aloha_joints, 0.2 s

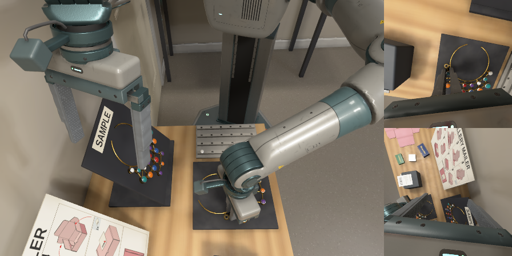R joints 102 0 -67 41 71 -103 38, 809 -30 351, 25 0 -97, 0 -100 0, 128. L joints 96 25 -116 75 101 -69 -1, 715 186 18, 0 0 -100, -74 -67 0, 11. Torso joints 708. Base. Camera 961 211 697, -55 -28 -79, -40 91 -5
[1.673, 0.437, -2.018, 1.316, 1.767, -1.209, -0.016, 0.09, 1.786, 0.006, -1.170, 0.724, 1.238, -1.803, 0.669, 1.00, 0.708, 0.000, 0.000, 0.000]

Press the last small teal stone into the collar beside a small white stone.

[1.671, 0.438, -2.018, 1.318, 1.766, -1.205, -0.014, 0.00, 1.786, 0.007, -1.170, 0.726, 1.238, -1.803, 0.669, 1.00, 0.708, 0.000, 0.000, 0.000]
